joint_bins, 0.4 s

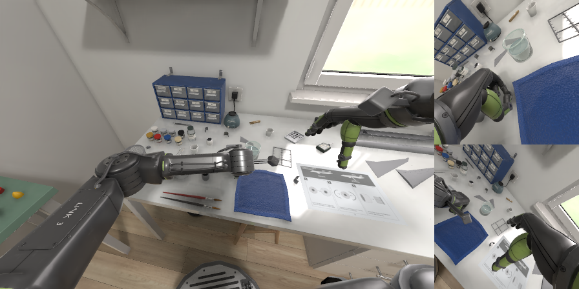R joints 71 88 -29 135 -88 94 -134, 328 -327 248, 0 0 -100, 100 0 0, 96, tips 15 -12 123, 21 106 124, 4 106 125, -13 107 122, -28 104 102. L joints 76 -3 -90 92 39 -91 89, 445 -139 17, 1 0 -100, -100 9 -1, 0, tips 18 -37 106, 19 -50 107, 6 -44 68, -10 -41 60, -21 -40 54. Torso joints 277. Base. Camera 103 -15 502, 73 -11 -68, -15 -99 0

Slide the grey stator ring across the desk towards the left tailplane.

128 128 128 128 128 128 128 255 128 128 128 128 128 128 128 128 128 128 128 128 128 128 128 129 142 134 109 130 150 103 1 128 128 128 128 128 128 128 128 128 128 128 128 128 128 128 128 128 128 128
